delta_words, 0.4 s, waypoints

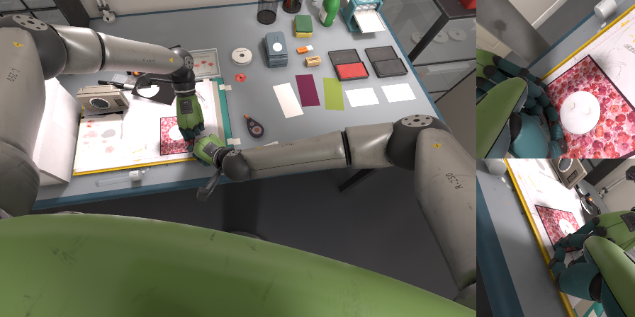R -95 680 293, -4 98 18, -75 -15 65, 0, tips 32 78 94, 29 111 121, 6 40 64, -10 38 59, -22 37 55. L -158 684 389, 0 100 -2, -13 2 99, 0, tips 17 -34 106, 19 -55 108, 6 -44 72, -10 -40 64, -21 -39 58. Camera 681, 0 92 40, 100 0 0

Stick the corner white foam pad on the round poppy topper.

R up 1 ccw 1t500500500i500499500m500500500r500500500l501500501 L right 0 tipaway 0 open 1t500498499i500502500m500500497r500499497l500499497
